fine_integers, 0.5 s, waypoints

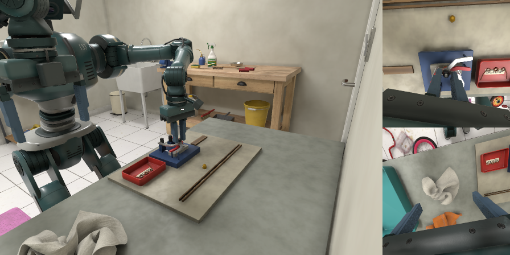R 476 -250 266, 0 0 -100, 0 100 0, 110. L 472 132 87, 0 0 -100, -28 -96 0, 20. Base. Camera 922 -444 413, -53 77 -37, 83 56 -3
47625,-25017,26606,4,-31412,7,11000,47244,13213,8688,-31077,4427,14,2029,0,0,0

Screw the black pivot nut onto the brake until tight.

47628,-25028,26601,2,-31413,5,11000,47251,13208,8700,-28381,-13358,49,2029,-20,6,1
